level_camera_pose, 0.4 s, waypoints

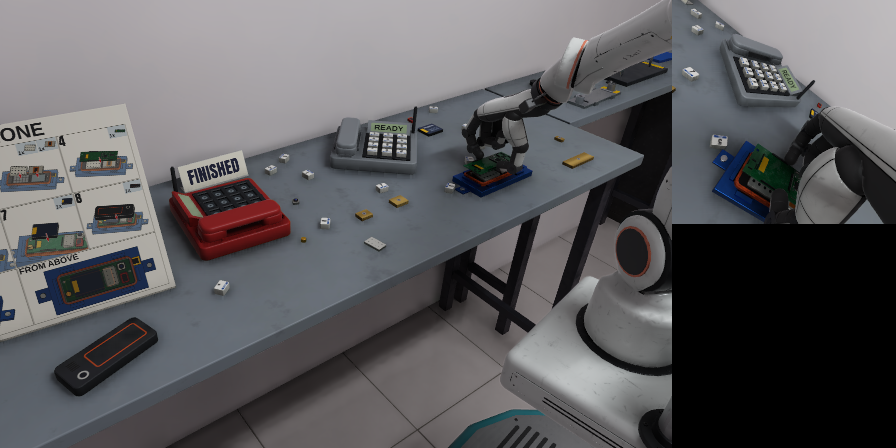R 350 583 1089, 0 100 1, -59 -1 81, 23, tips 24 36 155, 24 98 156, 9 63 96, -14 59 85, -31 57 77. Base. Camera 616, 1 56 83, 100 -2 0
R587646522500600501441499581023t500500500i500500500m500500500r500500500l500500500 B500500500

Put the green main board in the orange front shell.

R589647522502600502441499581008t500504499i501495499l501500500
